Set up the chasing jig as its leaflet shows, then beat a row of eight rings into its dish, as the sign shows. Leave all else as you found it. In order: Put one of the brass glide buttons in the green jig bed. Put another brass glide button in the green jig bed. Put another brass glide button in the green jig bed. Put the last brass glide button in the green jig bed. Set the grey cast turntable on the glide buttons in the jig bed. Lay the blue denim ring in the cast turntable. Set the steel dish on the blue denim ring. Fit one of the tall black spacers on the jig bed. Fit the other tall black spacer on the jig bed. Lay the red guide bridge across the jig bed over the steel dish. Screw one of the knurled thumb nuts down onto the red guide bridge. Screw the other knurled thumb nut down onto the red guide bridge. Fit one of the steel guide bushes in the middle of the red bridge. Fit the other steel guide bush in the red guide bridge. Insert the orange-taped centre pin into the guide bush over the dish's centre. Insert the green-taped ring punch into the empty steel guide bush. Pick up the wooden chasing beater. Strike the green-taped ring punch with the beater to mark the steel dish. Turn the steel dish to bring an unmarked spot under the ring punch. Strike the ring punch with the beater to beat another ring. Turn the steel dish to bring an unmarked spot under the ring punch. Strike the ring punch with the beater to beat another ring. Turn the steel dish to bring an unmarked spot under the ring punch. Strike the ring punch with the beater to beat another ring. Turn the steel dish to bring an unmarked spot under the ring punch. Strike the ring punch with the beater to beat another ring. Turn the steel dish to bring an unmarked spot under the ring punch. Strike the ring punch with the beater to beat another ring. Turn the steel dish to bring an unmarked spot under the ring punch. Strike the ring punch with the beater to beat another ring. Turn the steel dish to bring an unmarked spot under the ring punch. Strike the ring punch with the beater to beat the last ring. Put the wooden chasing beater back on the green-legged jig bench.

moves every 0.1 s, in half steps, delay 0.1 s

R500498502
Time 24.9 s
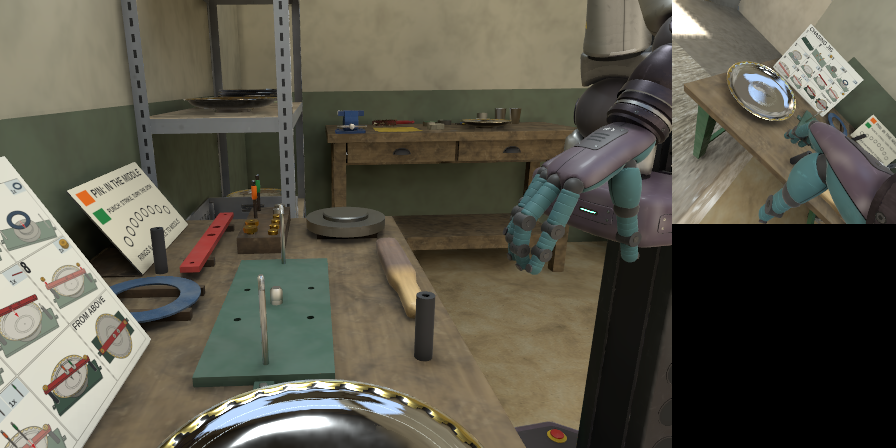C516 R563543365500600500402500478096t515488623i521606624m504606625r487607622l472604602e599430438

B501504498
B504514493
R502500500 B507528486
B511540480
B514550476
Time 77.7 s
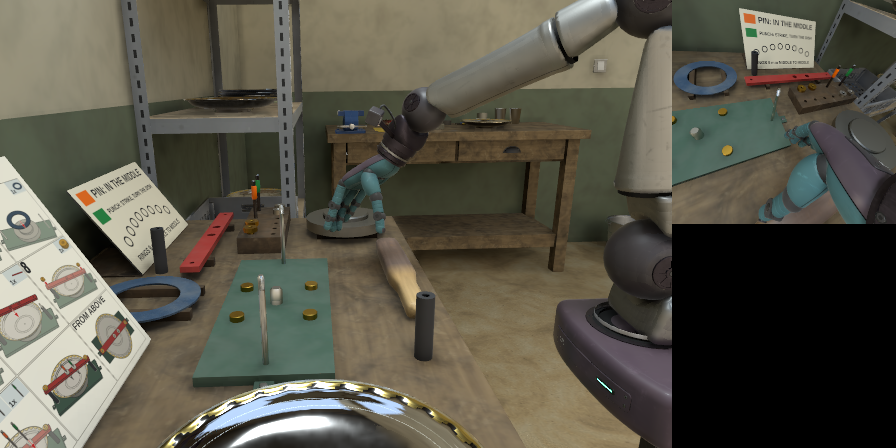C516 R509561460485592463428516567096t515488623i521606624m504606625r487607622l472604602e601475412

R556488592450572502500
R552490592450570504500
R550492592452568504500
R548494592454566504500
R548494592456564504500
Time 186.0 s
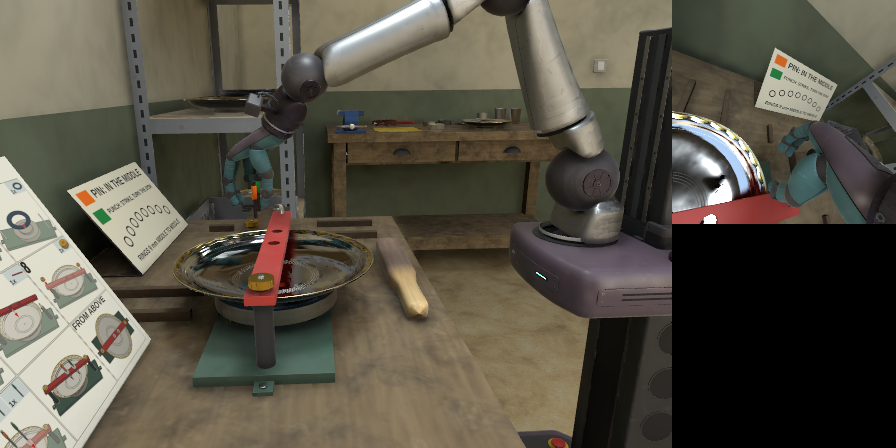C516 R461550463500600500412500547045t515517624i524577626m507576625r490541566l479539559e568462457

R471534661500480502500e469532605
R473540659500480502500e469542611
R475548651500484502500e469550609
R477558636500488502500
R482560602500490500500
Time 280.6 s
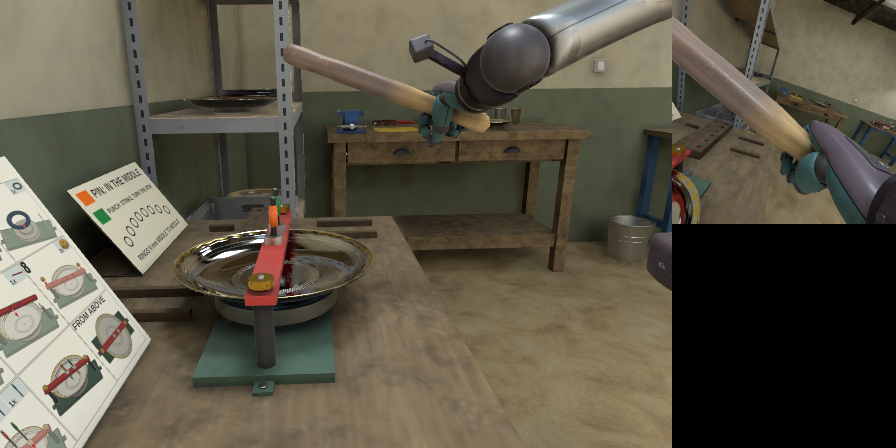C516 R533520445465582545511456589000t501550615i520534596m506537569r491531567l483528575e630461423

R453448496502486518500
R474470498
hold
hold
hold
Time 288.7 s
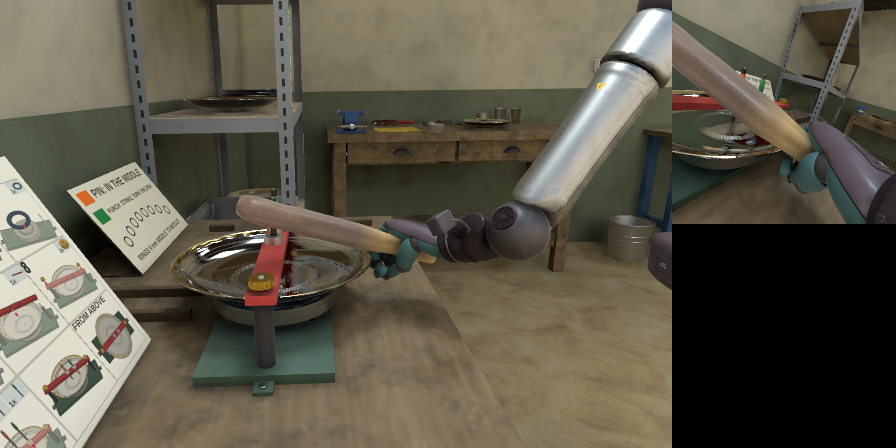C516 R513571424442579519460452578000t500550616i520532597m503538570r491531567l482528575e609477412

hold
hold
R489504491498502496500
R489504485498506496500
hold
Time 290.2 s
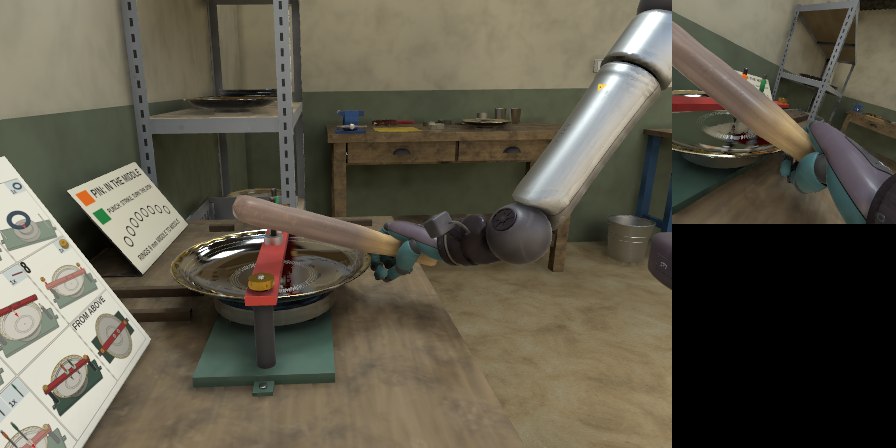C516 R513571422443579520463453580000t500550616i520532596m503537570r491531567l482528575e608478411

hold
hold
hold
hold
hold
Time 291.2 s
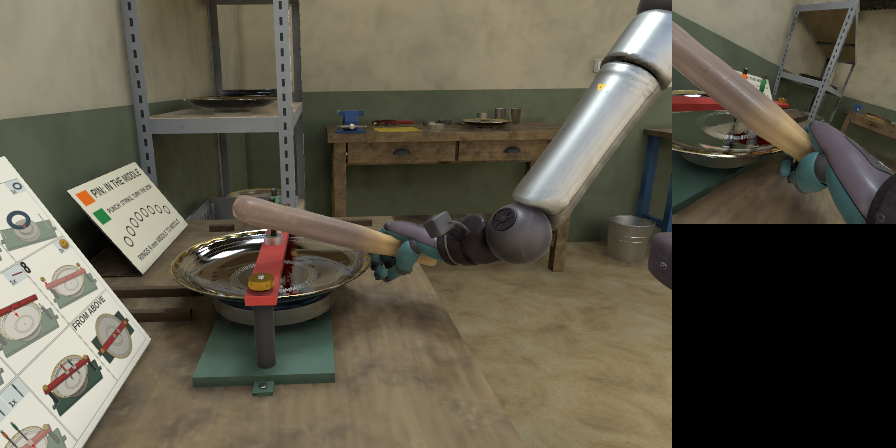C516 R513571422443579520463453580000t500550616i520532596m503537570r491531567l482528575e608478411

hold
hold
hold
hold
hold
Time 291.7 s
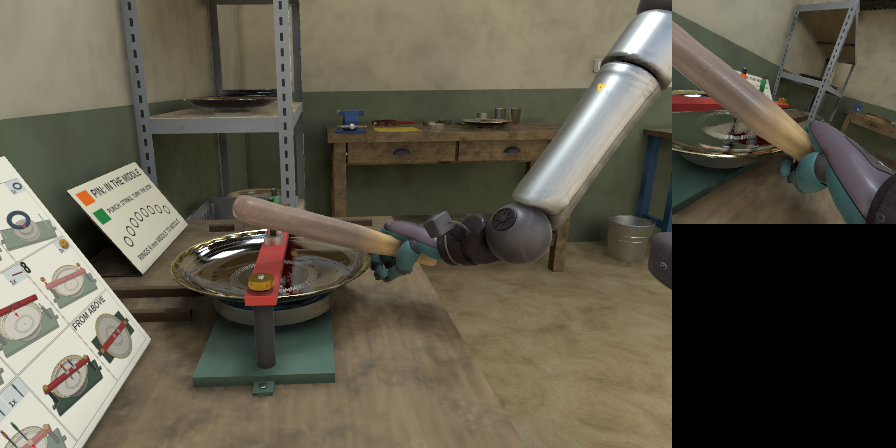C516 R513571422443579520462453580000t500550616i520532596m503537570r491531567l482528575e608478411

hold
hold
hold
hold
hold
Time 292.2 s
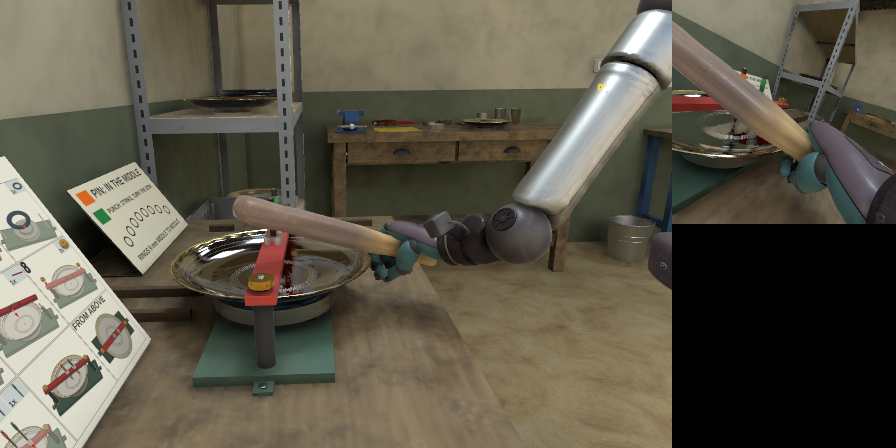C516 R513571422443579520462453580000t500550616i520532596m503537570r491531567l482528575e608478411

hold
hold
hold
hold
hold
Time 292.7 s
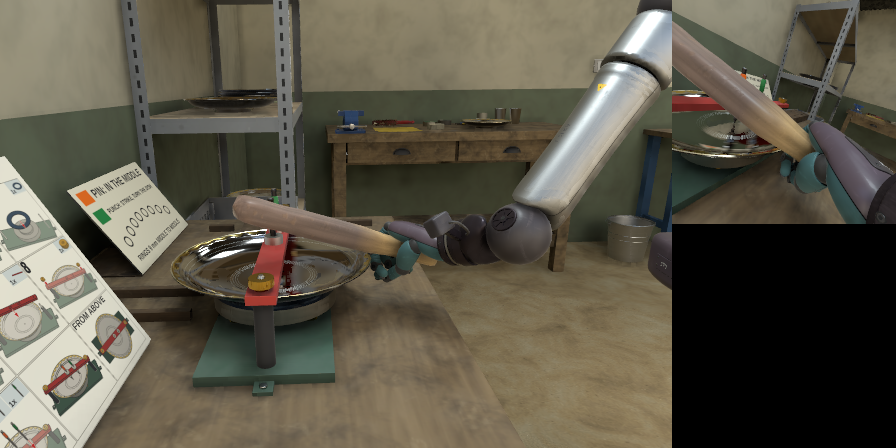C516 R513571422443579520462453580000t500550616i520532596m503537570r491531567l482528575e608478411

hold
hold
hold
hold
hold
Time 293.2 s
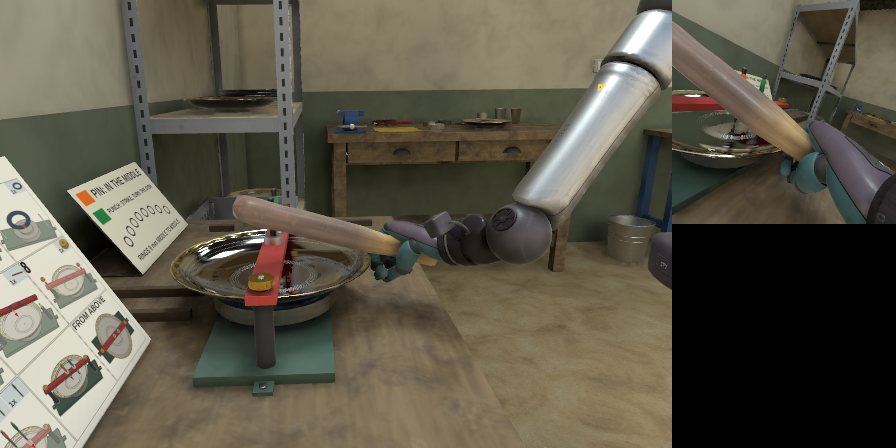C516 R513571422443579520462453580000t500550616i520532596m503537570r491531567l482528575e608478411

hold
hold
hold
hold
hold
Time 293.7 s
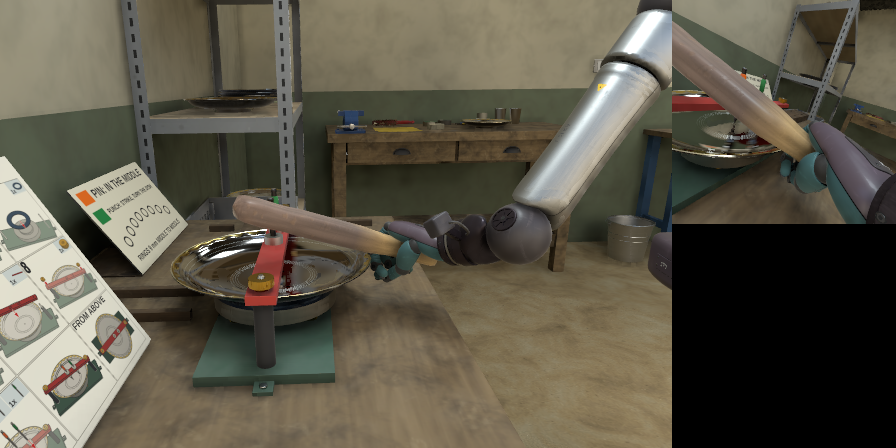C516 R513571422443579520462453580000t500550616i520532596m503537570r491531567l482528575e608478411

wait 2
R508498501
R526488504498502496500
R533456515498510500500
R532416527496518504500i500497496
R523380538497526508500i499494493
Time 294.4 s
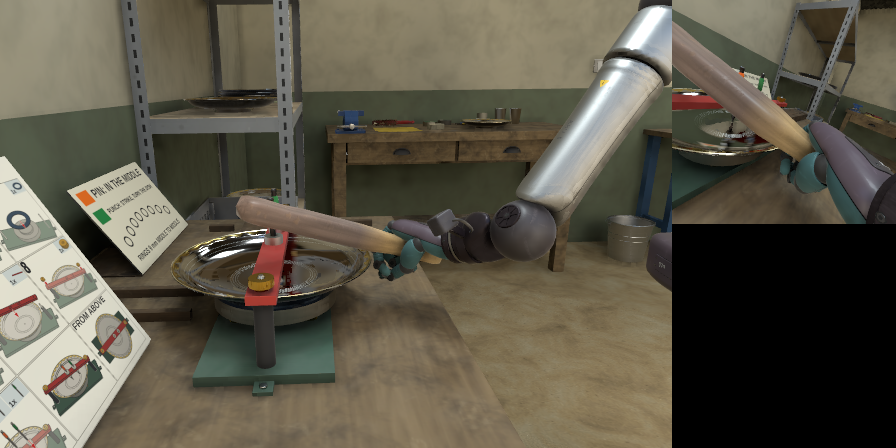C516 R516570422444580521463453580000t500550616i520534599m503538570r491531567l482528575e611476412

R514362547495530508500i499494492m498501494
R508354551495534508500i499494493
R508352551495534508500i499494494
R508352551495534510500i499494496m498501494e537472531
R508354549495532510500
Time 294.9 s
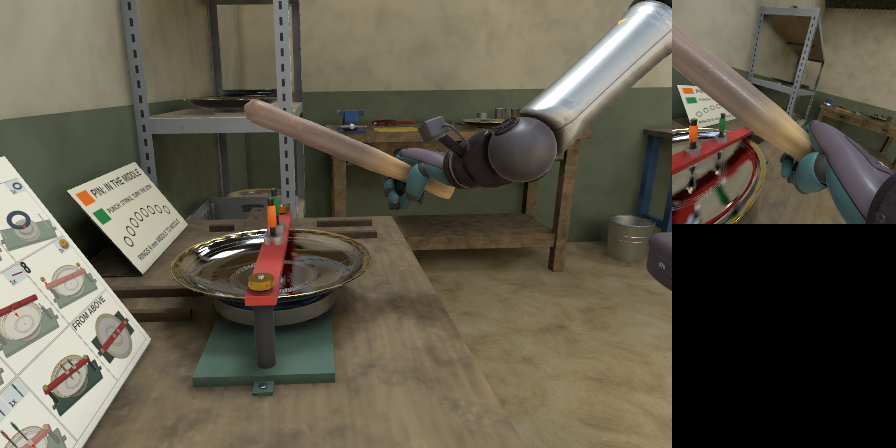C516 R519542432445578531484454587000t500550616i519531594m503538570r491531567l482528575e622466418

R508364547495530510500
R508380542497528508500
R505408534497522506500
R504446526498516500500
R511546515498508474500
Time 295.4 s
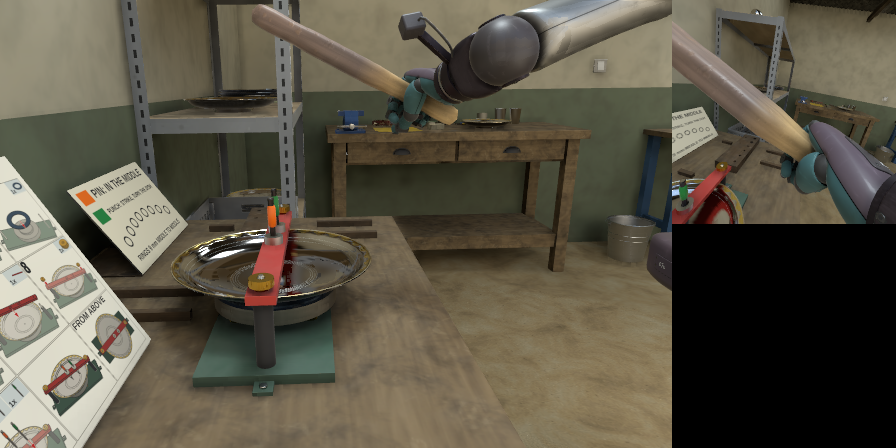C516 R520514442449576540506456590000t500550616i519531595m503538570r490531567l482528575e628462422

R518652504497504444500
R524748500497500414500e390570485
R528798498495500396500e356608484
R524702500
R510496501498500502500
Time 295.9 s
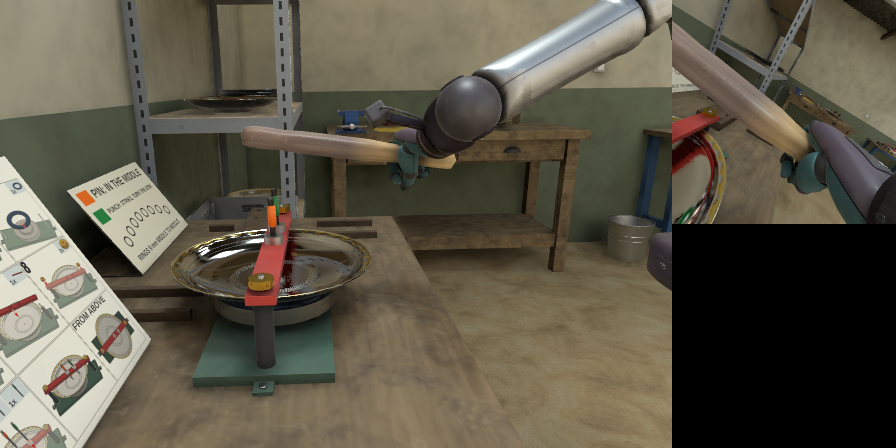C516 R525548443487590541490458590000t500550616i519531595m502538570r490531567l482528575e612472420

R500330496501496558500i500501501r499501493
R495332490501492560500i501502502
R494418480499484538500i501502502
R495526460500474518500i500499499m498500494
R493578444501464512500i499496496e497504488
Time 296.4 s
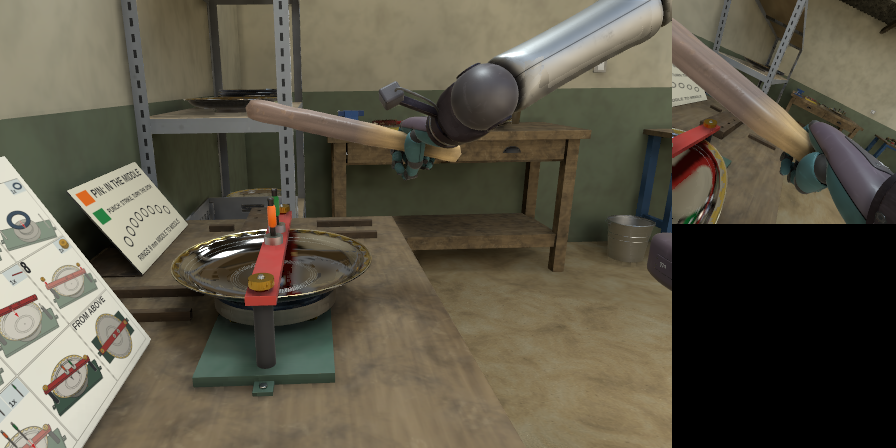C516 R524536441470587540495457590000t500551615i520534598m502538570r490531567l482528576e620467420

R496604430499456514500t504516494i498494494m498501494e490510481
R498618424499450516500e482518473
R494622426499450516500e471528464
R488618435499456514500i500499499e461540461
R473592460497470508500i501498499m498501494
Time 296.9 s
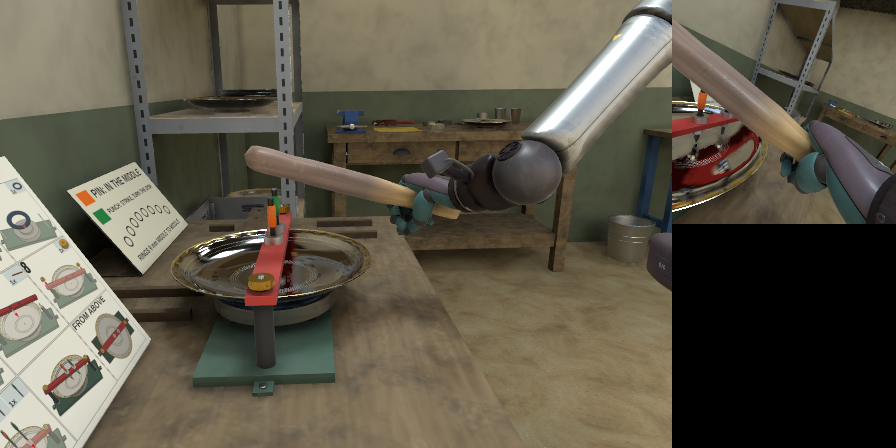C516 R522557427451582528471454584000t499550616i519532595m501538570r490531567l482528576e618470415

R458562481i501497499
R454530498i501495497
R462510503498500502500i500494496m498501494
R476502498498504502500i499494495
R489500489498508504500
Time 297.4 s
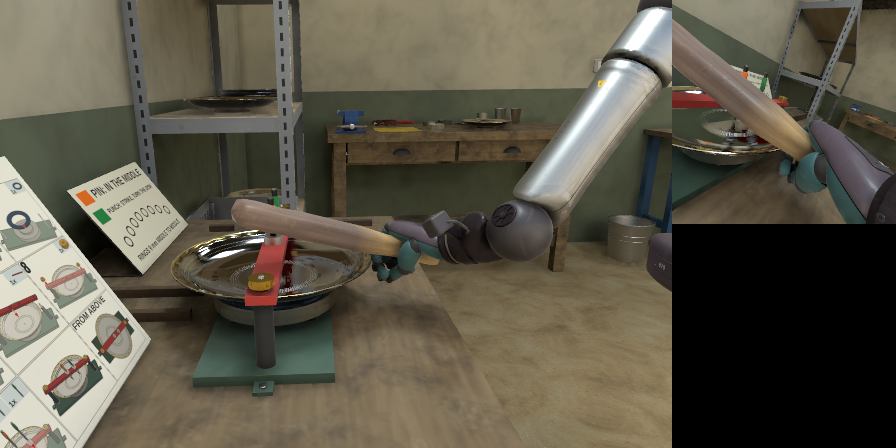C516 R513571421446581521462454580000t499550616i520531596m501538570r490531567l482528576e609478411

R488504479498512502500i498502500
R488504473498514500500i499503500
R488504473498512498500i499504501
R486504477498510498500i499503502
R487504485i499502503
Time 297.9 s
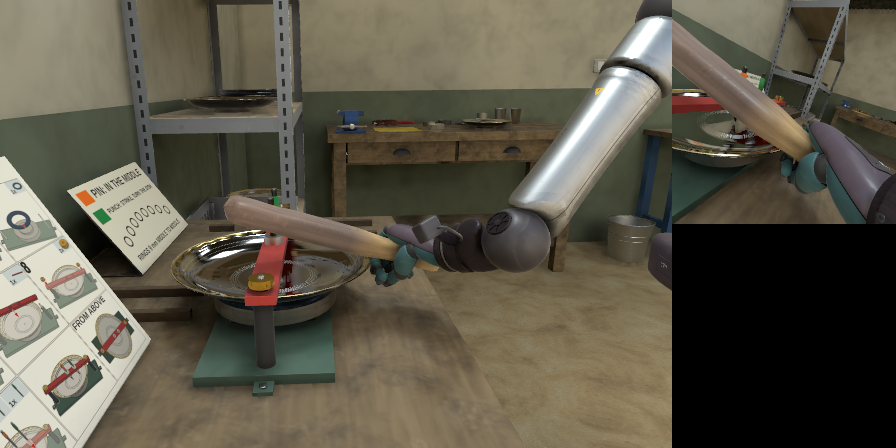C516 R513571418446580526470453583000t499550616i519532594m501538570r490531567l482528576e607481408

Ri499500503
hold
hold
hold
R488502497500502496500
R487502493
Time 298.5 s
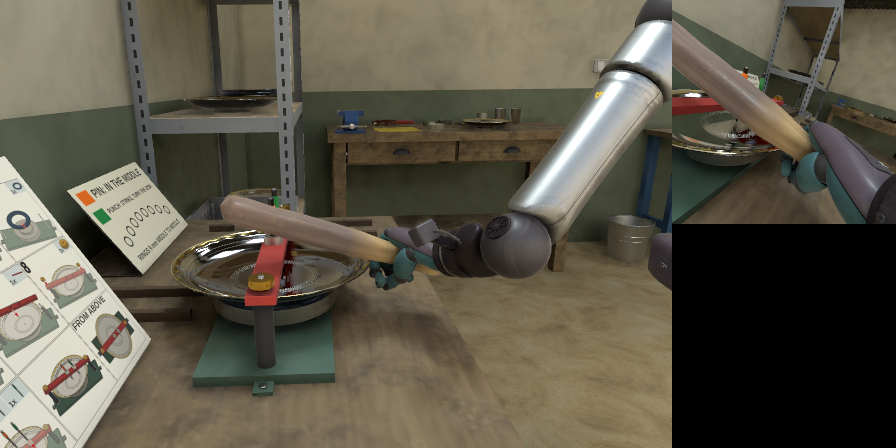C516 R513572416446580527473453584000t499550616i519532596m501538570r490531567l482528576e606483407

hold
R488502497498500496500
R488502501498500496500
hold
hold
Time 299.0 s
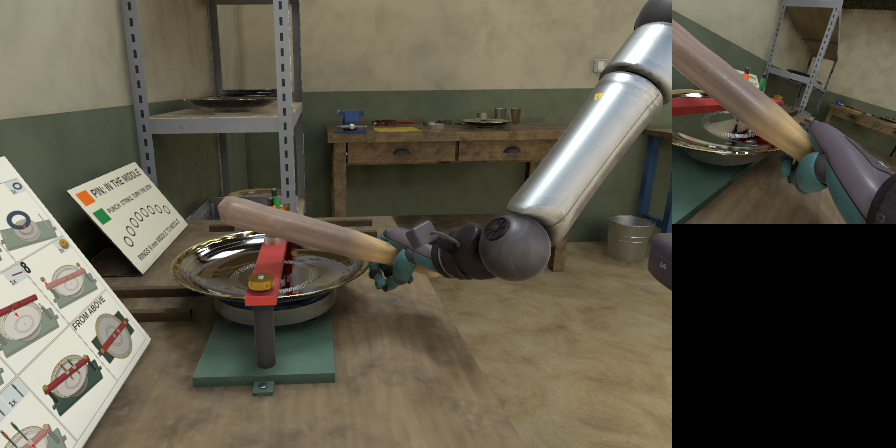C516 R512572415447580528474453585000t499550616i519532596m501538570r490531567l482528576e606483406

R508496497
R524484498498500498500
R533452513498506500500
R535412533496512502500i501495495
R526378552495518506500i501493492
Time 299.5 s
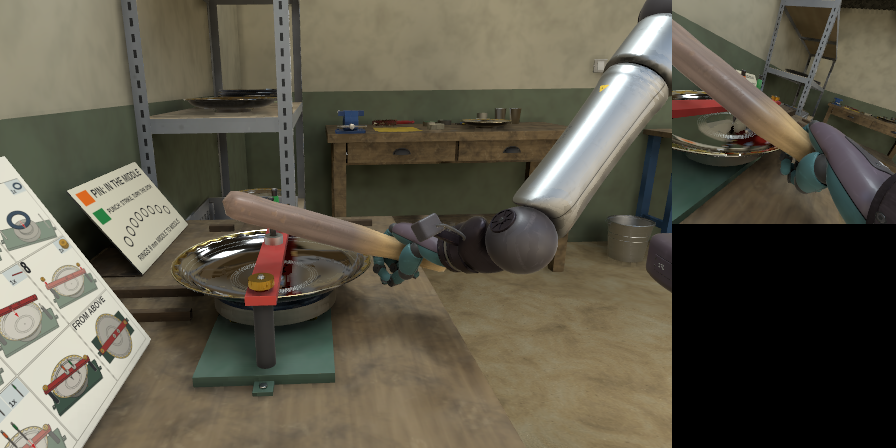C516 R515568415448580529475453585000t499550616i519535599m501538570r490531567l482528576e608481407

R517362563493522509500e550440550
R512356569493524509500i502494493
R512354571493524509500i501494494
R512354571495522508500i499495496
R512356569495522510500
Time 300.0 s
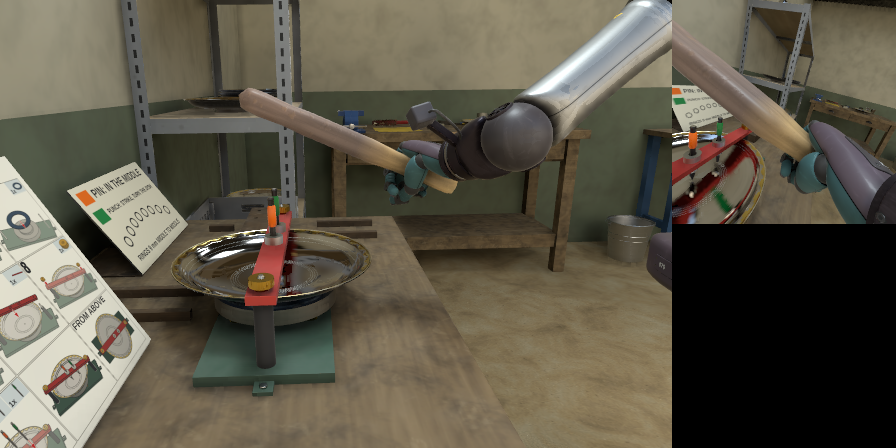C516 R519539429449579534492456590000t499550616i521530593m501538570r490531567l482528576e619468416

R511366563495520510500
R511382557495520508500
R508406544497514506500
R507446534496512500500
R512544519498506474500
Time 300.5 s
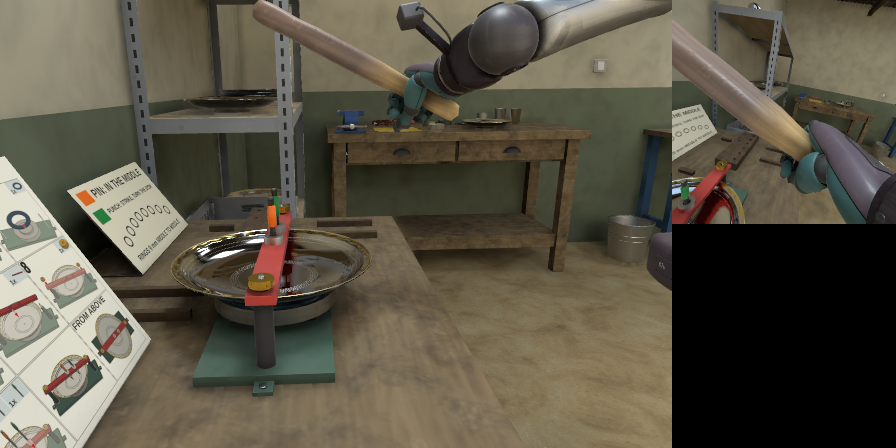C516 R521513441450578538506459591000t499550616i520531594m501538570r490531567l482528576e628462422

R517654509497502444500e433536496
R522750500497500414500e387570489
R528798500495500396500e352608486
R524700500
R508494501498500502500
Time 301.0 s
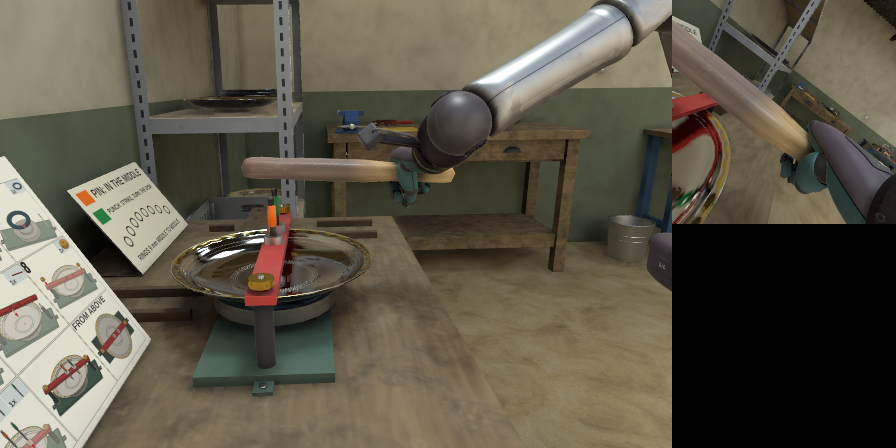C516 R526554443495593538488462592000t500550616i520531594m501538571r490531569l482528576e612472421

R498330496501498558500t503517493i499501502
R493334489503494560500i499502503
R492418473501488540500i499502503
R494524450502480520500i499499499
R490574431503474514500i500495496e486514477
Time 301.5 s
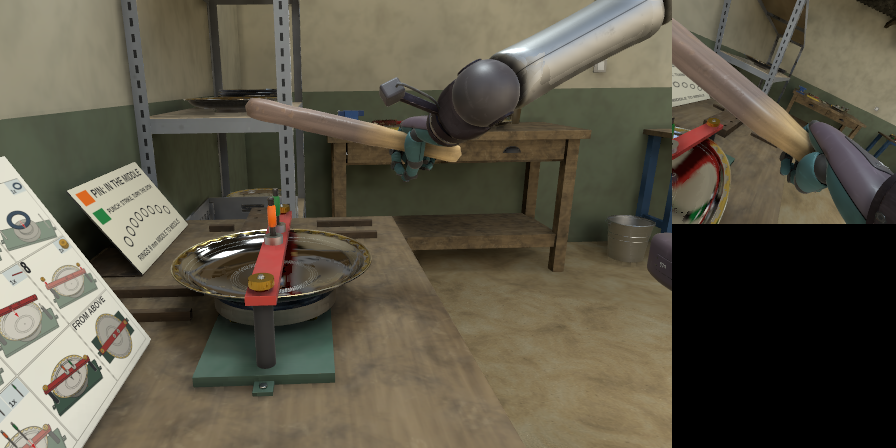C516 R524537439469588537495460591000t500550616i519535599m500539571r490531568l482528576e620467421

R493600412503468514500i501493493
R494612404503464516500
R492618404503462516500
R487614415503464516500
R471594446
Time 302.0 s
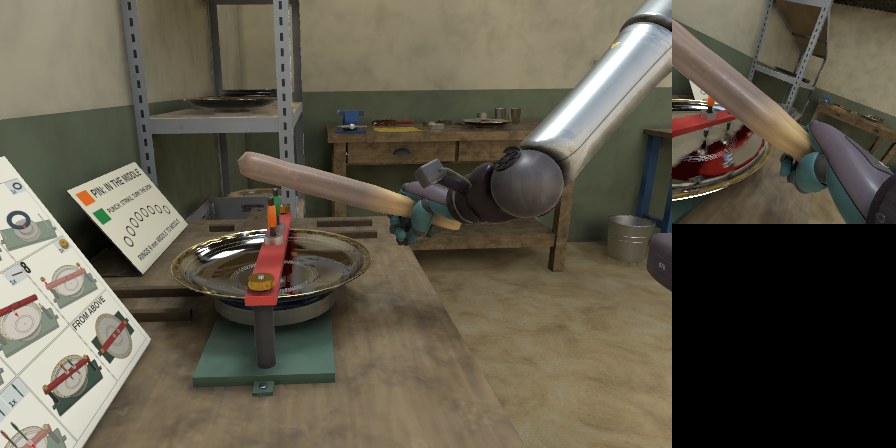C516 R521559420453583530477455586000t500550616i520532596m500539571r490531568l482528576e615472413

R458568477499488506500i499499500
R454536502498496504500i498499499
R462514507
R476502500498502502500i498496497
R485502489498508502500i498496496
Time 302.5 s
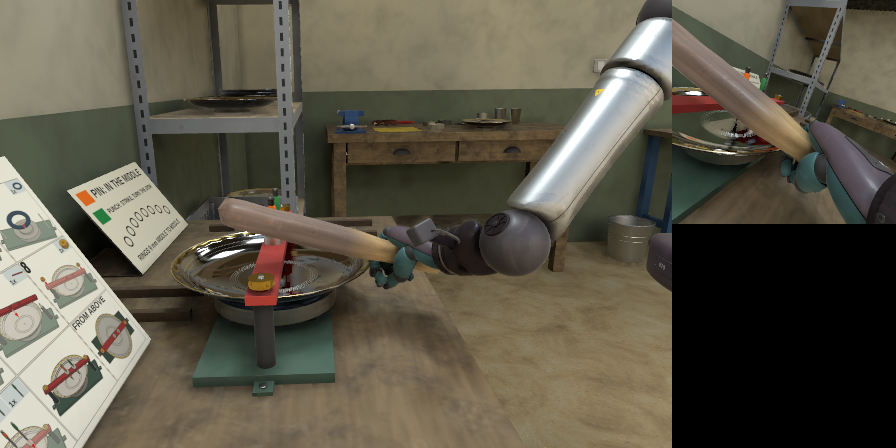C516 R513571416448581528472453584000t500550616i519532595m500539571r490531568l482528576e607482406

R482504479498512500500i499496496
R482506473498516500500
R484506475498514498500
R484506481498512498500
R487506489498508498500
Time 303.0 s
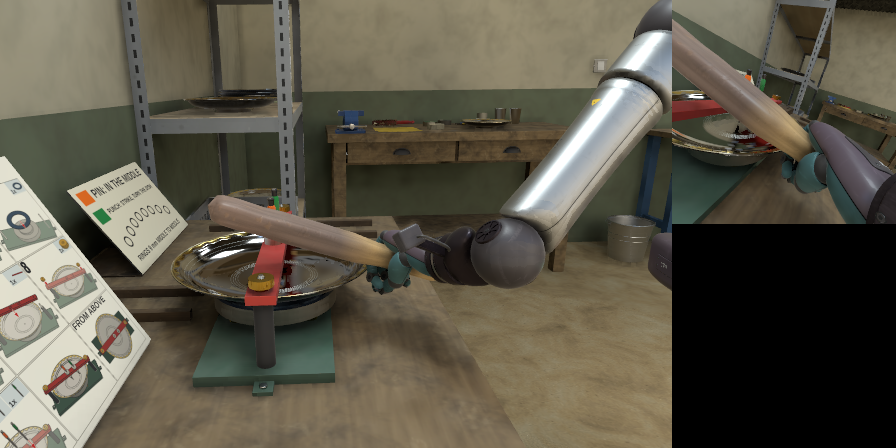C516 R511571411449580532481453586000t500550616i519530593m500539571r490531568l482528576e604487403

hold
hold
hold
R512498499e501492508
R528486498
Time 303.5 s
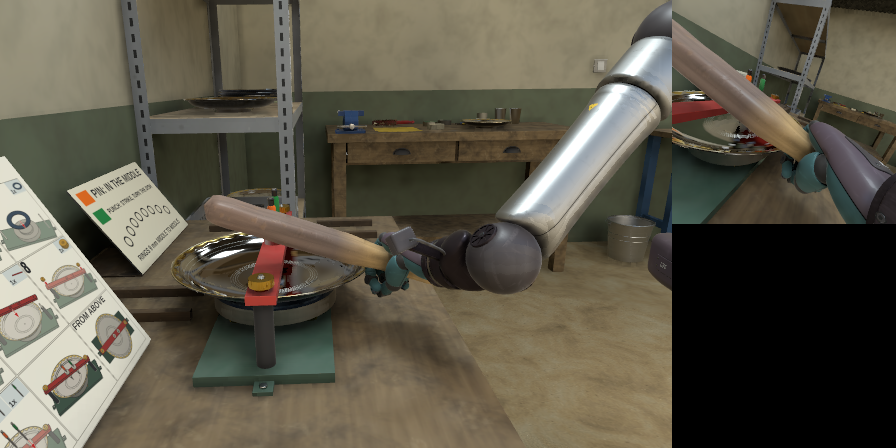C516 R510571410450580534484453587000t500550616i519530593m500539571r490531568l482528576e603489402

R537450515496504500500
R535410537494510504500
R529376560495514506500
R520364575493516507500
R517358581493516509500
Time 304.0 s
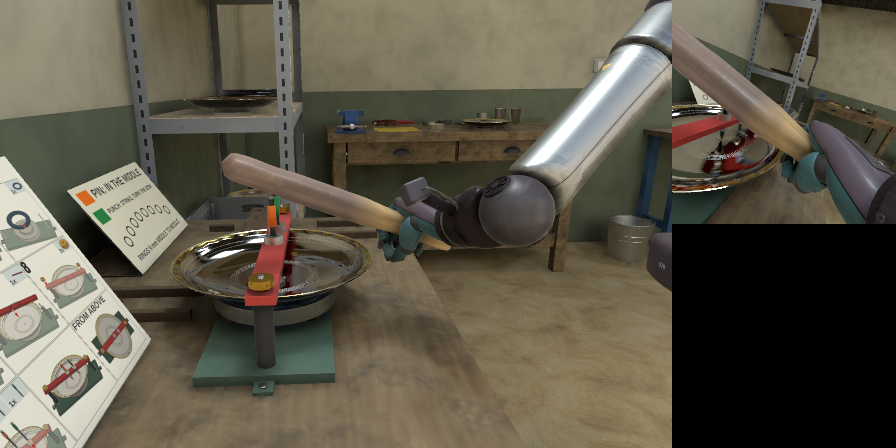C516 R516557416451580535488455588000t500550616i519531594m500539571r490531568l482528576e609479407

R517354583493516511500
R517354583493516511500e555448556
R517356581493516509500
R517366577495516508500
R514380567495514508500
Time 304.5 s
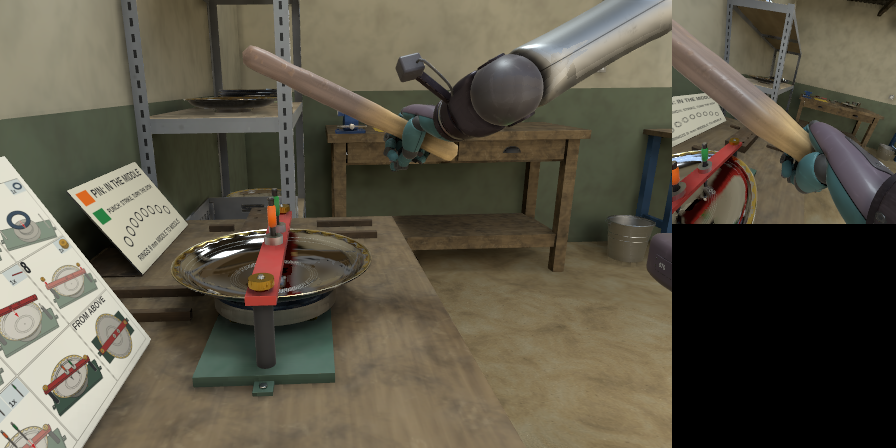C516 R519526433450579536501459591000t500550616i519531594m500539571r490531568l482528576e622466418

R513406553497510506500
R509446539496508500500
R514546523498504474500
R517652511497502444500
R522748502497500414500e386570485
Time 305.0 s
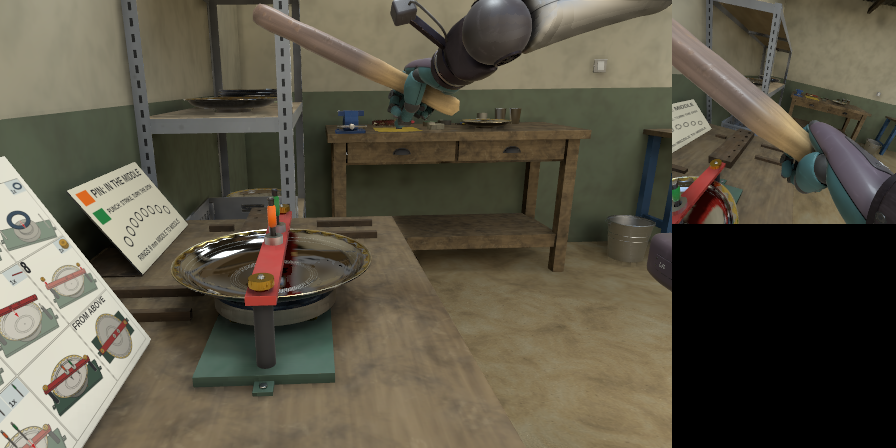C516 R522518442458582537505461592000t500550616i519531594m500539571r490531568l482528576e627462423

R528798500495500396500e350608485
R524704498
R508502501498500500500
R496332498501498556500i501500501
R494328495501492560500i502501502
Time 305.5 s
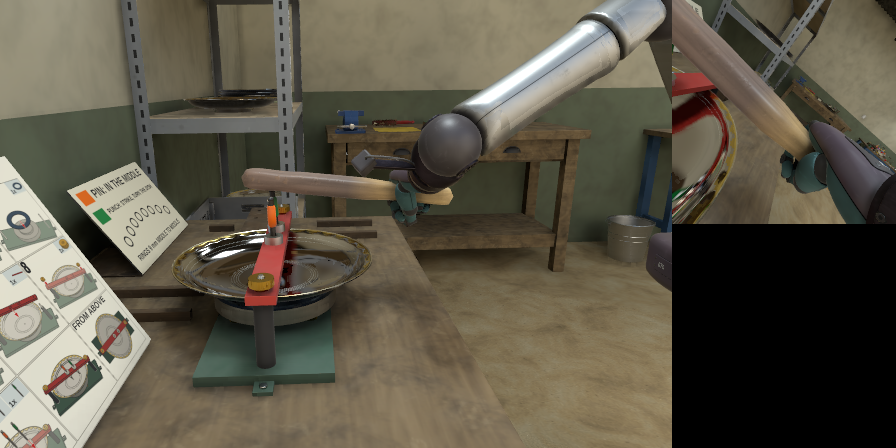C516 R526553442491593536491463593000t500550616i519531595m500539571r490531569l482529577e609475421

R493410489501484540500m498500494
R496518476502470520500i501497498
R493572466503458514500i500495495e510494499
R496598458503448516500i499494494e504498496
R498610454504440518500e493506489
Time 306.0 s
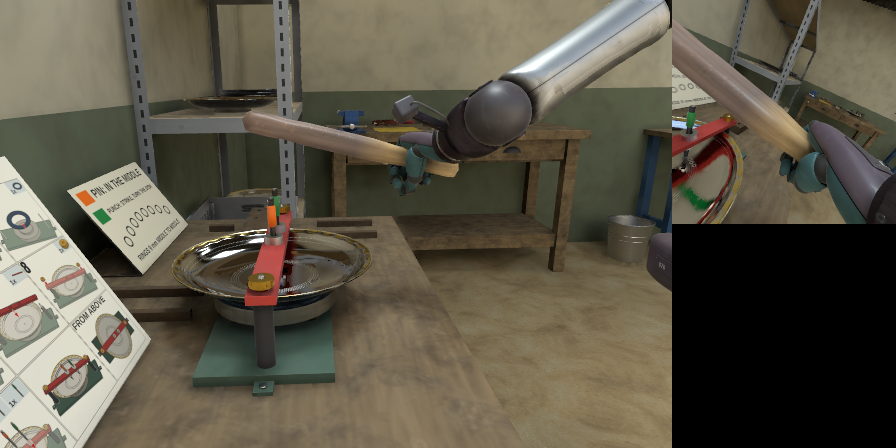C516 R523543438462587533483459590000t500550616i520533597m500539571r490531568l482528576e622466421

R496618452504438518500e480518478
R492618453501442516500e464530473
R479600464499458510500
R462574479
R455540492
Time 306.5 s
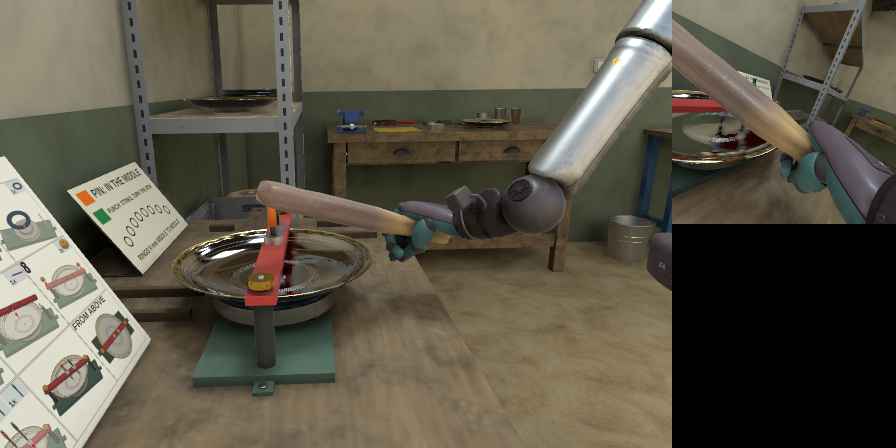C516 R519567428444582516455454576000t500550616i520532595m500539571r490531568l482528576e616470417

R459516495
R475502492498504504500
R489500485498508502500
R492502475498512502500i499501501
R493504466498516500500i499502502
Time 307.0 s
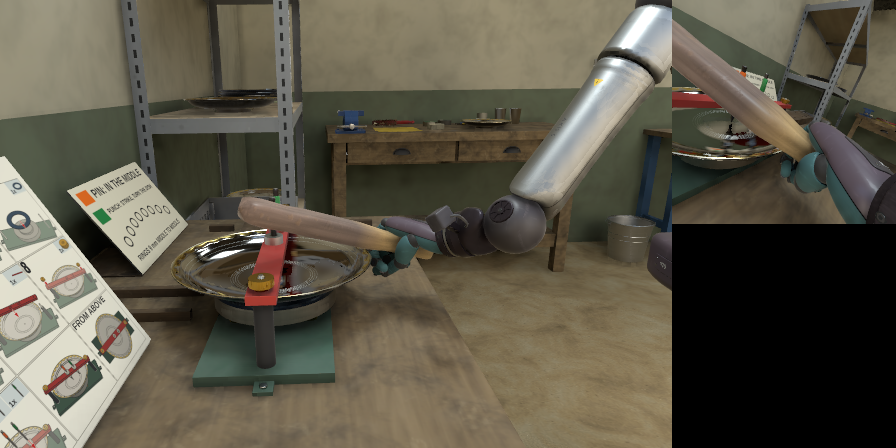C516 R513571426444581517457453577000t500550616i520530594m500539571r490531568l482528576e610476414

R491504465498516500500i499502503
R489504469500514498500
R490502481i498500502
Ri498498500
R490502495
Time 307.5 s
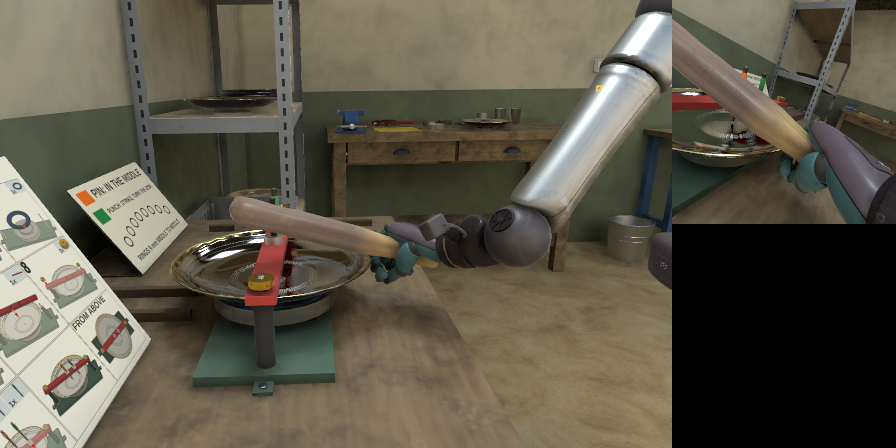C516 R513571421445580523465453581000t500550616i519532597m500539571r490531568l482528576e608479410

hold
hold
hold
R494502499
R508498497
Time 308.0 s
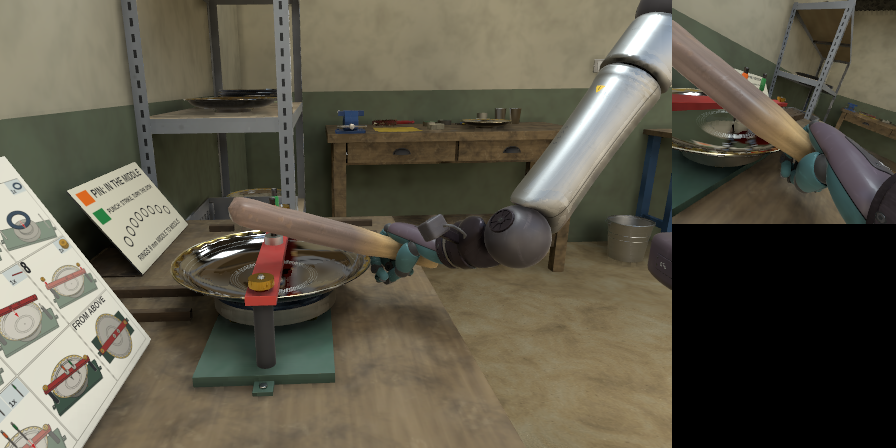C516 R513571420445580523465453581000t500550616i518531597m500539571r490531568l482528576e608479410

R526486500498500498500
R533454513496508500500
R533414529494516504500i501498496
R522380544493524507500i501496494
R514364553491528507500i501495492
